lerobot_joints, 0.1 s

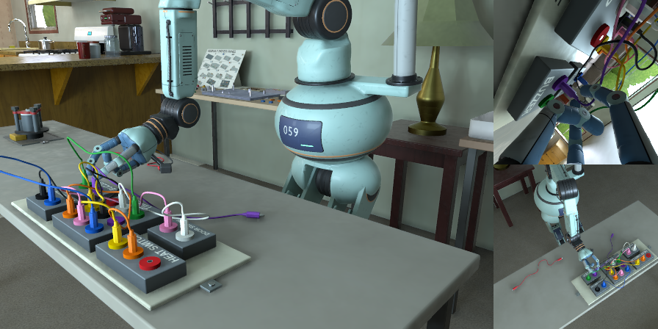R joints 19 58 114 -20 -64 -5, 574 -137 781, 90 0 -44, 44 13 89, 25, tips 0 28 102, 14 8 146, -15 8 147. Torso joints 271. Base. Camera 977 730 1068, -67 -68 -28, -71 70 -1
{"j1.pos": 18.7, "j2.pos": 57.6, "j3.pos": 113.8, "j4.pos": -19.7, "j5.pos": -64.0, "j6.pos": -4.8, "grip.pos": 17, "thumb_x.pos": 0.0, "thumb_y.pos": 28.1, "thumb_z.pos": 102.3, "index_x.pos": 13.7, "index_y.pos": 8.3, "index_z.pos": 146.1, "middle_x.pos": -14.8, "middle_y.pos": 7.7, "middle_z.pos": 146.6, "t1.pos": 270.7, "forward.pos": 0.0, "left.pos": 0.0, "turn_left.pos": 0.0}

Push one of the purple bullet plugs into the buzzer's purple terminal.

{"j1.pos": 19.6, "j2.pos": 55.1, "j3.pos": 118.1, "j4.pos": -20.4, "j5.pos": -65.5, "j6.pos": -5.1, "grip.pos": 17, "thumb_x.pos": 0.0, "thumb_y.pos": 28.1, "thumb_z.pos": 101.9, "index_x.pos": 13.7, "index_y.pos": 7.3, "index_z.pos": 147.0, "middle_x.pos": -13.6, "middle_y.pos": 7.0, "middle_z.pos": 146.3, "t1.pos": 270.7, "forward.pos": -0.2, "left.pos": -0.1, "turn_left.pos": 0.0}
